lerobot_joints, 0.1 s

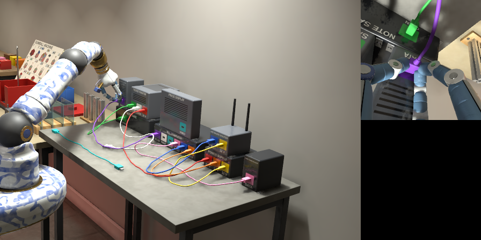R joints -24 55 40 50 -55 64 -32, 648 407 121, 49 8 -87, -4 100 6, 7, tips 0 -26 144, 5 1 145, -3 1 146. Torso joints 415. Base. Camera -425 -1419 653, 59 75 -28, 79 -60 6
{"j1.pos": -23.6, "j2.pos": 55.3, "j3.pos": 40.1, "j4.pos": 49.6, "j5.pos": -54.7, "j6.pos": 63.5, "j7.pos": -31.7, "grip.pos": 5, "thumb_x.pos": 0.0, "thumb_y.pos": -25.6, "thumb_z.pos": 144.1, "index_x.pos": 5.2, "index_y.pos": 1.0, "index_z.pos": 145.3, "middle_x.pos": -3.5, "middle_y.pos": 1.0, "middle_z.pos": 145.7, "t1.pos": 414.9, "forward.pos": 0.0, "left.pos": 0.0, "turn_left.pos": 0.0}

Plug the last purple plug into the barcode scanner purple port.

{"j1.pos": -23.0, "j2.pos": 56.4, "j3.pos": 40.4, "j4.pos": 48.5, "j5.pos": -55.1, "j6.pos": 62.2, "j7.pos": -34.9, "grip.pos": 33, "thumb_x.pos": 0.0, "thumb_y.pos": 10.0, "thumb_z.pos": 121.6, "index_x.pos": -37.0, "index_y.pos": -21.3, "index_z.pos": 94.2, "middle_x.pos": 37.1, "middle_y.pos": -21.2, "middle_z.pos": 92.9, "t1.pos": 414.6, "forward.pos": 0.0, "left.pos": 0.0, "turn_left.pos": 0.0}
